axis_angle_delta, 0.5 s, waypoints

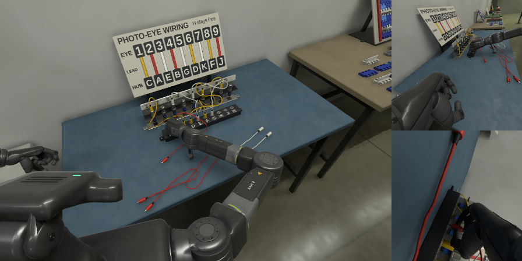R 653 -208 51, 89 -24 -39, 26 96 1, 1, tips 17 35 105, 19 57 108, 7 45 63, -10 43 56, -22 42 51. L 431 269 162, -27 -39 -88, -82 57 0, 8, tips 17 -30 106, 18 -64 108, 6 -43 74, -10 -40 66, -21 -40 59. Base. Camera -78 -198 785, 67 -10 -74, -21 -98 -6

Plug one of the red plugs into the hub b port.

right position: -0.1 -0.1 -1.2; rotation: 0.98 -0.16 -0.15 2.8; gripper: 0.0; thumb: 0.4 1.9 -1.0; index: 0.4 -1.8 -1.2; middle: 0.0 0.0 0.0; ring: 0.0 -0.1 0.0; little: 0.1 0.0 0.0
left position: 0.0 0.0 0.0; rotation: -0.77 0.63 0.13 0.1; gripper: 0.9; thumb: -0.1 0.1 0.1; index: 0.0 -0.1 0.0; middle: 0.0 0.0 0.0; ring: 0.0 -0.1 -0.1; little: 0.0 0.0 0.0
base: 0.0 0.0 0.0
